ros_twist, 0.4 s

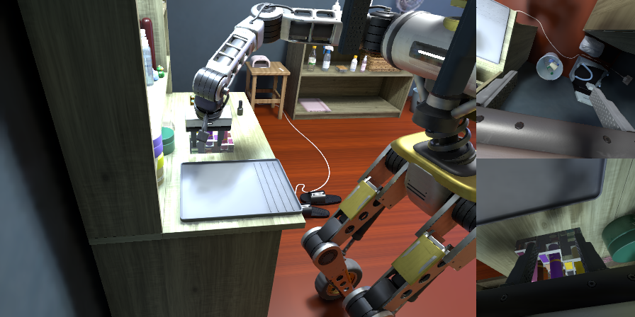R 500 -263 55, -7 -42 -91, 99 -17 0, 56. L 460 241 407, 0 0 -100, 0 100 0, 110. Base. Camera 680 458 469, -30 -79 -53, -94 33 5

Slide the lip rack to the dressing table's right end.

right_twist: {linear: {x: -0.005, y: -0.027, z: -0.040}, angular: {x: 0.00, y: 0.00, z: 0.00}}
right_gripper: {position: 0.056}
left_twist: {linear: {x: 0.000, y: 0.000, z: 0.000}, angular: {x: 0.00, y: 0.00, z: 0.00}}
left_gripper: {position: 0.110}
cmd_vel: {linear: {x: 0.000, y: 0.000}, angular: {z: 0.000}}
